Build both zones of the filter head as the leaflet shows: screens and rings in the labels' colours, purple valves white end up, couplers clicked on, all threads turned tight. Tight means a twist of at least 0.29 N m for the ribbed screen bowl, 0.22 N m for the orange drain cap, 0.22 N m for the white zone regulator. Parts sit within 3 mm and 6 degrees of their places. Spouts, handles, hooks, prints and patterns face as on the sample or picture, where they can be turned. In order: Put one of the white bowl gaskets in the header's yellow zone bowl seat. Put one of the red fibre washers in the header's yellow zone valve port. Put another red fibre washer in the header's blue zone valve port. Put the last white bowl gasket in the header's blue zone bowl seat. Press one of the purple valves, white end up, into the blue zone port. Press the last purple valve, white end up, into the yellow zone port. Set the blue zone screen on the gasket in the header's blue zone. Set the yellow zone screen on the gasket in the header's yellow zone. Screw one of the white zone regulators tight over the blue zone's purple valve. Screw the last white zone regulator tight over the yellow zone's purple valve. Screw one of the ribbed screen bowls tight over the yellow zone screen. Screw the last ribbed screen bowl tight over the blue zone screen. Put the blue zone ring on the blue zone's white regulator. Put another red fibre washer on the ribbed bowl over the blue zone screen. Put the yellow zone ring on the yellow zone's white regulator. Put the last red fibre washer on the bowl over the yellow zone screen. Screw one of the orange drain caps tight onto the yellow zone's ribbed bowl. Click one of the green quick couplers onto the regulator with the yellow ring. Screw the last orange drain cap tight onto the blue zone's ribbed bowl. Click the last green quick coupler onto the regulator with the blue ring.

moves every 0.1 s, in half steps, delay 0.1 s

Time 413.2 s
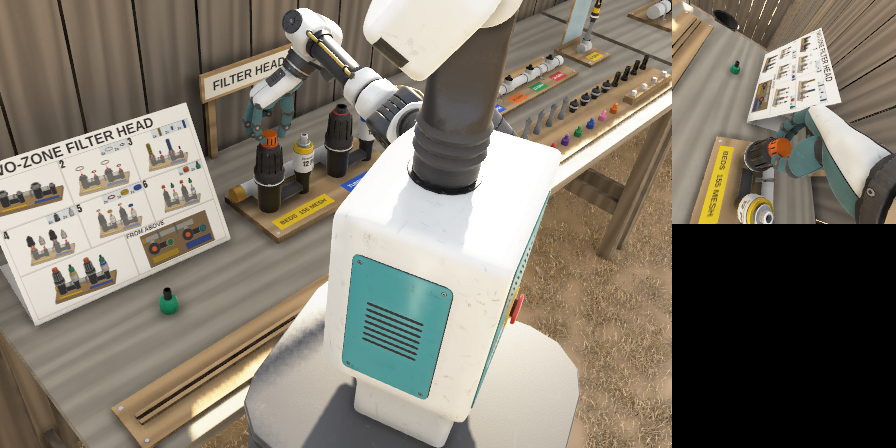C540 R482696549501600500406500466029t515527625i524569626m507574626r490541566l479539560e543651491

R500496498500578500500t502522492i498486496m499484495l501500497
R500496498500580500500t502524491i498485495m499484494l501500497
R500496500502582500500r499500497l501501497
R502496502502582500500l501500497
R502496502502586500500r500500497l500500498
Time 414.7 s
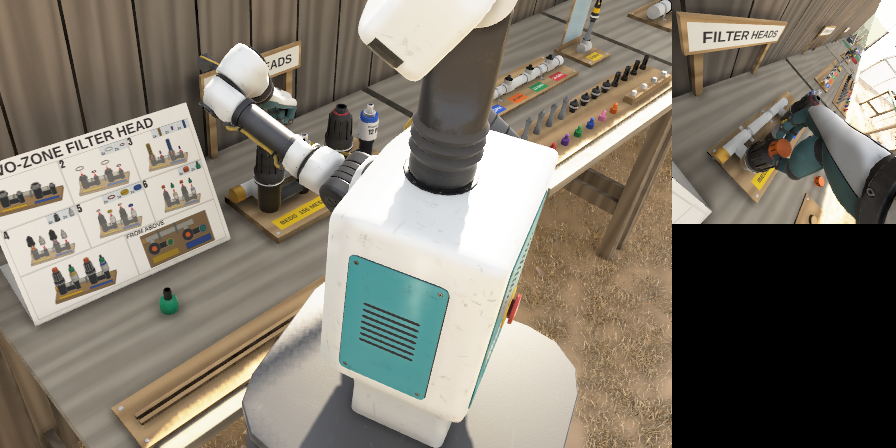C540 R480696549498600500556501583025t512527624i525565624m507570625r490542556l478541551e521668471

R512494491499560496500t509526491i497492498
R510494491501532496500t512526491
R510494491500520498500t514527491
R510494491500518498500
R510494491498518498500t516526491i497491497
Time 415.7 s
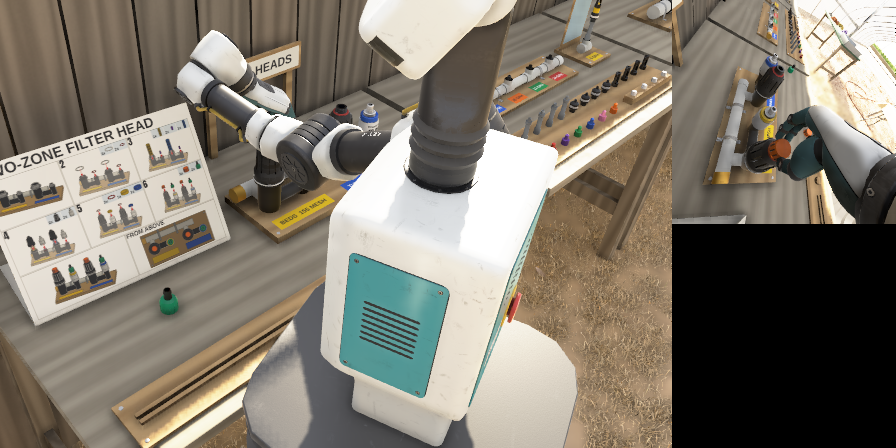C540 R480696550499600501591501541025t507527623i525565625m507570625r490543556l478542551e506655473

Rt519528490i496490497
hold
R503494495500502500500t513518495i498493498m499492497
R503494495500496500500t503504499i500498499m500498499
R505492495500492498500t500498500i501501500m500501500
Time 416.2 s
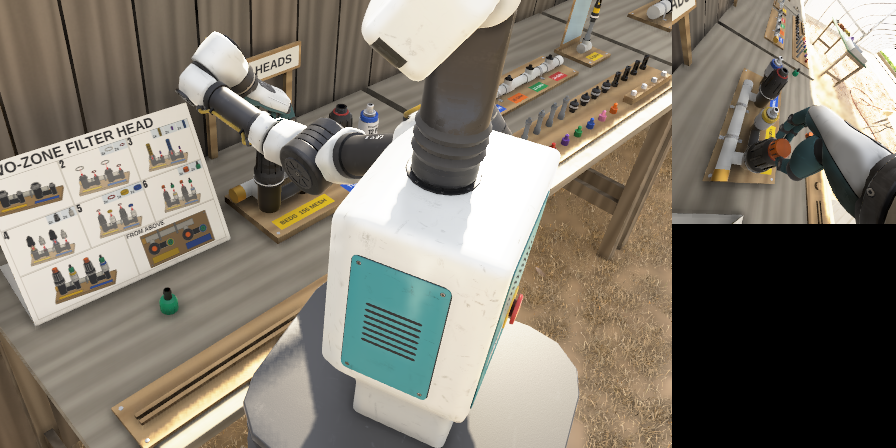C540 R480696550498600501590501544025t509527624i525566625m506570625r490543556l478542551e507656473

R503492495500494498500t500497500i500504500m500504500
Rt501493500i500507500m500507500r500500501l500500501
Rt504492500i499509500r500499504l501498503
Rt506494500i499506500m500502500r501497505l501498505
Rt505498500r500498506l500499503
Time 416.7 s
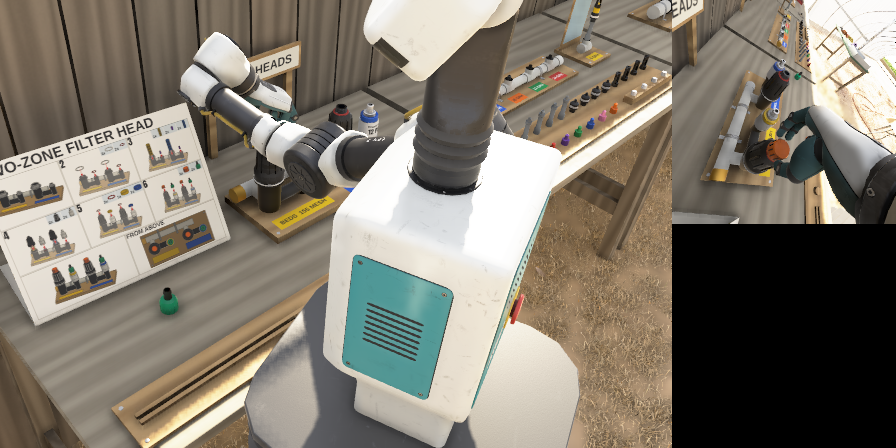C540 R481696550499600501588500548040t510520624i525572625m507576625r490542557l478542552e508658473

Rl501498503
Rr500500502l501498503
Rt501501501i499500501r500500502
R502496498r500500502
R500498500r500500502l500500501
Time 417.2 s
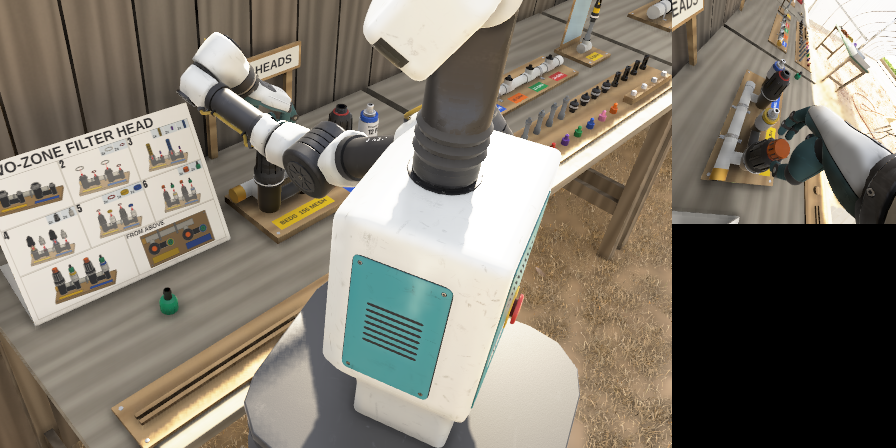C540 R480696550499600501588501548043t514518624i524575625m507576625r490540563l479538557e508658473

Rr500500502l500500501
hold
R501494496l500501501
Rt500501500i500499500m500499501
R498476490500490500500
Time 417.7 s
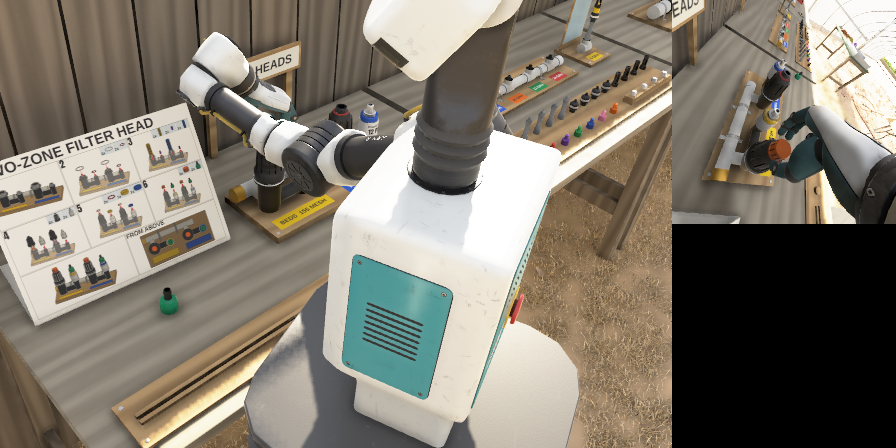C540 R480696550499600501588501548042t515518625i524575626m507576625r490540566l478539559e507657473

R494452481500478500500m500499500
R483450461500462500500
R470466439500444500500
R463488426500434498500
R462504424500434498500
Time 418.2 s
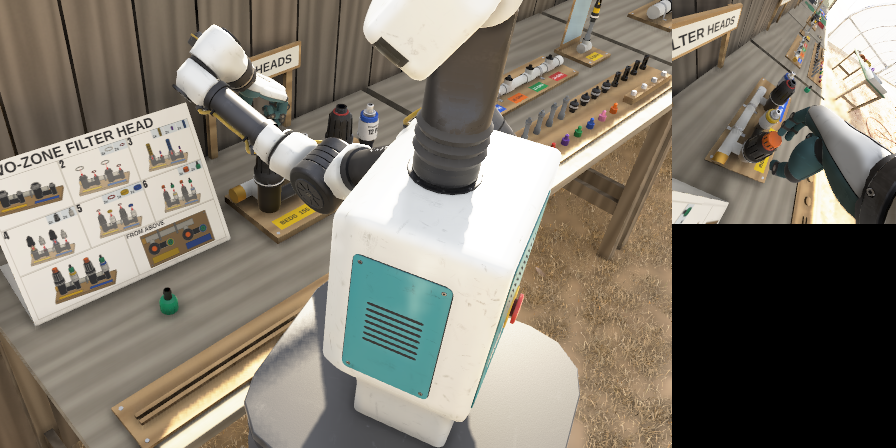C540 R476688542499600500571501570040t515519625i524574626m506574625r490540566l478539559e512665469

R463516426500434500500
R464524430500434500500
R464532432498432500500
R467536434498434500500
R467540436500434500500
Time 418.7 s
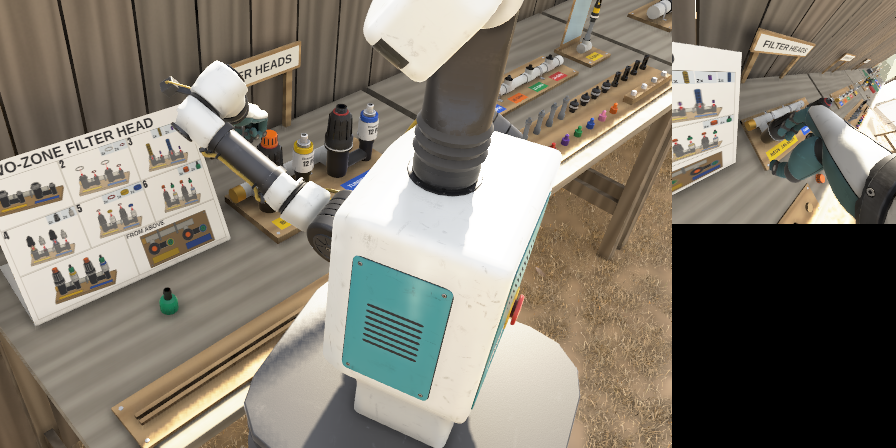C540 R466693524500600500517500599040t515519625i524574626m506574625r490540566l478539559e519679455

R467544436500434500500
R467544436500432500500
R467542436500432500500
R467542438500434502500
R467542438498434502500
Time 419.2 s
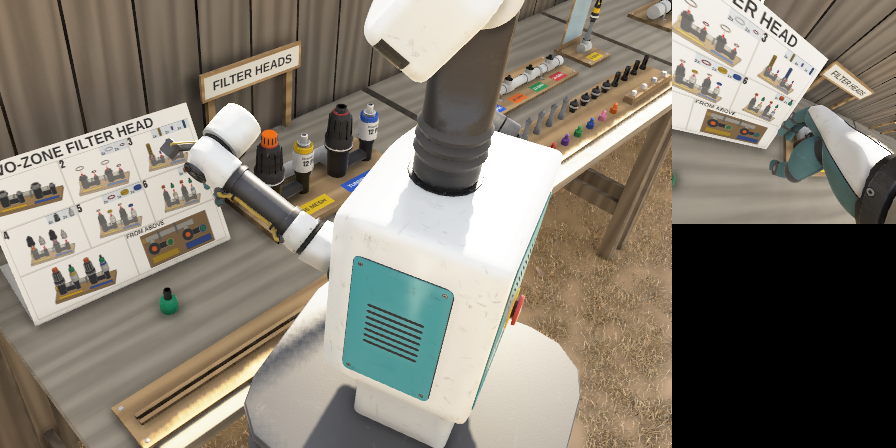C540 R457705507501600500456501590040t515519625i524574626m506574625r490540566l478539559e528688442

R469542437498434500500
R467544438500432500500
R467544438500434500500
R467544438500434500500
R467542438498434500500
